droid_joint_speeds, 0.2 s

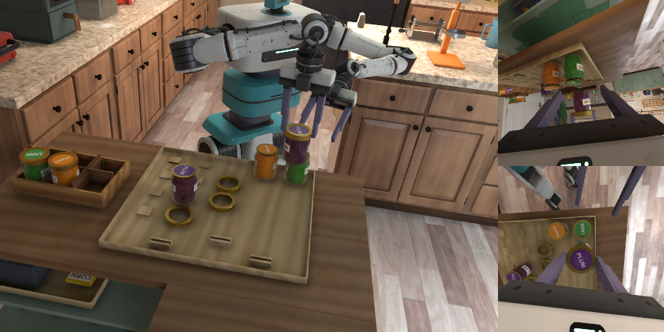R joints 107 43 -85 95 104 -105 112, 464 -212 1114, 1 0 -100, 84 54 1, 71. L joints 75 39 -85 131 40 -41 44, 412 -84 1047, 39 -79 -47, 90 45 0, 95. Torso joints 390. Base. Camera 1176 -938 1636, -66 52 -54, 58 81 8

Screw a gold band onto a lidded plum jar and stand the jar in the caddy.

[0.08, 0.05, -0.08, 0.20, 0.10, 0.03, -1.42, 0.51, 0.00, 0.00, 0.00, 0.00, 0.00, 0.00, 0.00, 0.25, 0.001, 0.000, 0.000, 0.00]
